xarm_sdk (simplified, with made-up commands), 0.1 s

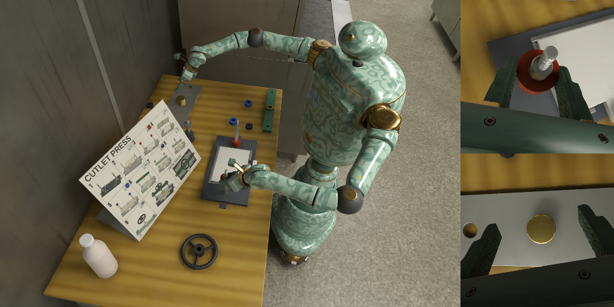R 653 -511 1075, 50 -17 -85, -33 -94 -1, 86. L 579 136 1067, 39 -60 -70, -84 -55 -1, 41. Base. Camera 794 820 2051, -21 -62 -76, -96 28 3
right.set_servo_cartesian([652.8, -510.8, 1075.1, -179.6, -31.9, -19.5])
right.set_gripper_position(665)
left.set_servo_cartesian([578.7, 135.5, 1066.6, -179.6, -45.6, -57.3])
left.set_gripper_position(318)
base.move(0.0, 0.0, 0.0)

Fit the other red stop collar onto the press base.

right.set_servo_cartesian([652.8, -511.0, 1075.1, -179.6, -31.9, -19.5])
left.set_servo_cartesian([579.2, 135.5, 1033.1, -179.5, -45.6, -57.2])
left.set_gripper_position(243)
base.move(0.0, -0.1, 0.0)
